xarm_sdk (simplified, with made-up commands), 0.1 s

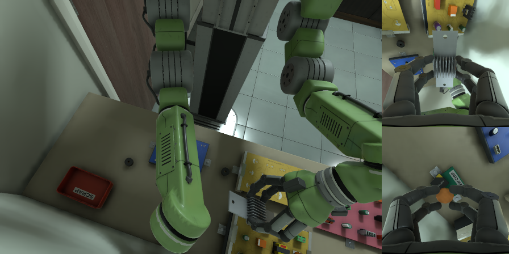R 622 23 63, -2 -1 -100, -81 59 1, 15, tips 18 -17 130, 18 14 131, -18 14 131, -18 -15 131. L 564 182 204, 34 -41 -85, 94 8 34, 38, tips 18 26 146, 18 -28 146, -18 -28 146, -18 26 146. Base. Camera 625 22 658, -41 -8 -91, -30 95 5
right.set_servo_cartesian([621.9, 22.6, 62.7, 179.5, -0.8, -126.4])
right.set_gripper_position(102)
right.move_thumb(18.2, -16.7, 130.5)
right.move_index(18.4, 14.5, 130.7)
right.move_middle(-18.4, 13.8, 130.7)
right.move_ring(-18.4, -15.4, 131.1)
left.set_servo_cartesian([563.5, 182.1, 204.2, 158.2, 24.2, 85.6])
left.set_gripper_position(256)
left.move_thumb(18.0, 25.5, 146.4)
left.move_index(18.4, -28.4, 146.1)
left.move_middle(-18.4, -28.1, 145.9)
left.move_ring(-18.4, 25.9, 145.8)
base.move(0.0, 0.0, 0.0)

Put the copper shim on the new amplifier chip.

right.set_servo_cartesian([632.1, 24.4, 60.7, 179.8, -0.3, -126.4])
right.set_gripper_position(2)
right.move_thumb(18.2, -13.5, 128.5)
right.move_index(18.4, 8.5, 127.8)
right.move_middle(-18.4, 8.2, 127.4)
right.move_ring(-18.4, -8.4, 127.2)
left.set_servo_cartesian([563.2, 182.1, 204.4, 158.3, 24.2, 85.6])
left.set_gripper_position(157)
left.move_thumb(18.0, -0.7, 136.2)
left.move_index(18.4, 7.8, 130.6)
left.move_middle(-18.4, 7.9, 131.4)
left.move_ring(-18.4, -7.8, 131.8)
base.move(-0.1, 0.0, 0.0)
